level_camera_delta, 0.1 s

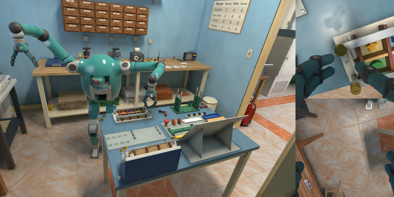R -817 397 1155, 0 100 0, 99 0 17, 126, tips 0 -75 146, 12 74 147, -12 74 147. L 78 691 1241, 0 100 0, -100 0 0, 31, tips 0 25 145, 12 -24 147, -12 -24 147. Base. Camera 805, 4 45 89, 100 -9 0

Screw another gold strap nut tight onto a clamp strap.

R500500500 L506500486500480500500t500500500i500500500m500500500 B500500500
